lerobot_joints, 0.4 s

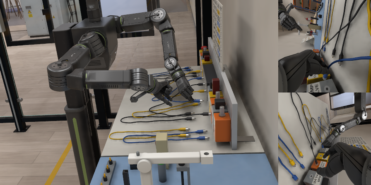R joints 109 105 -117 112 -52 49 64, 419 -403 171, 64 2 -76, 0 100 3, 20, tips 13 17 105, 13 62 106, 5 37 62, -8 34 55, -18 32 50. L joints 100 -7 -135 87 1 -20 71, 514 -173 72, 63 -12 -77, 14 99 -4, 0, tips 13 -34 106, 15 -47 106, 6 -37 55, -9 -36 49, -18 -35 45. Torso joints 779. Base. Camera 476 -1630 721, -13 92 -38, 99 10 -10
{"right_j1.pos": 109.0, "right_j2.pos": 105.1, "right_j3.pos": -117.1, "right_j4.pos": 111.5, "right_j5.pos": -51.8, "right_j6.pos": 48.8, "right_j7.pos": 64.5, "right_grip.pos": 24, "right_thumb_x.pos": 12.7, "right_thumb_y.pos": 16.9, "right_thumb_z.pos": 104.6, "right_index_x.pos": 12.9, "right_index_y.pos": 61.6, "right_index_z.pos": 105.5, "right_middle_x.pos": 5.5, "right_middle_y.pos": 36.8, "right_middle_z.pos": 62.2, "right_ring_x.pos": -8.1, "right_ring_y.pos": 33.9, "right_ring_z.pos": 55.4, "right_little_x.pos": -18.3, "right_little_y.pos": 32.5, "right_little_z.pos": 50.3, "left_j1.pos": 100.4, "left_j2.pos": -7.3, "left_j3.pos": -135.3, "left_j4.pos": 87.3, "left_j5.pos": 0.5, "left_j6.pos": -20.3, "left_j7.pos": 70.8, "left_grip.pos": 0, "left_thumb_x.pos": 12.5, "left_thumb_y.pos": -34.0, "left_thumb_z.pos": 106.0, "left_index_x.pos": 15.2, "left_index_y.pos": -46.7, "left_index_z.pos": 106.5, "left_middle_x.pos": 5.6, "left_middle_y.pos": -37.5, "left_middle_z.pos": 55.0, "left_ring_x.pos": -8.7, "left_ring_y.pos": -35.6, "left_ring_z.pos": 49.2, "left_little_x.pos": -18.4, "left_little_y.pos": -34.6, "left_little_z.pos": 44.7, "t1.pos": 778.8, "forward.pos": 0.0, "left.pos": 0.0, "turn_left.pos": 0.0}

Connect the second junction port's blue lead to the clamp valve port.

{"right_j1.pos": 109.1, "right_j2.pos": 105.2, "right_j3.pos": -116.9, "right_j4.pos": 111.6, "right_j5.pos": -51.9, "right_j6.pos": 49.0, "right_j7.pos": 64.7, "right_grip.pos": 24, "right_thumb_x.pos": 12.4, "right_thumb_y.pos": 16.3, "right_thumb_z.pos": 104.2, "right_index_x.pos": 12.9, "right_index_y.pos": 61.9, "right_index_z.pos": 105.7, "right_middle_x.pos": 5.5, "right_middle_y.pos": 36.9, "right_middle_z.pos": 62.4, "right_ring_x.pos": -8.1, "right_ring_y.pos": 33.9, "right_ring_z.pos": 55.4, "right_little_x.pos": -18.2, "right_little_y.pos": 32.4, "right_little_z.pos": 50.3, "left_j1.pos": 99.6, "left_j2.pos": -8.2, "left_j3.pos": -135.4, "left_j4.pos": 87.6, "left_j5.pos": 8.8, "left_j6.pos": -27.5, "left_j7.pos": 67.3, "left_grip.pos": 0, "left_thumb_x.pos": 13.5, "left_thumb_y.pos": -48.0, "left_thumb_z.pos": 102.0, "left_index_x.pos": 16.2, "left_index_y.pos": -32.7, "left_index_z.pos": 101.5, "left_middle_x.pos": 5.6, "left_middle_y.pos": -36.6, "left_middle_z.pos": 54.8, "left_ring_x.pos": -8.6, "left_ring_y.pos": -35.6, "left_ring_z.pos": 49.7, "left_little_x.pos": -17.4, "left_little_y.pos": -34.7, "left_little_z.pos": 44.7, "t1.pos": 777.5, "forward.pos": 0.0, "left.pos": 0.0, "turn_left.pos": 0.0}
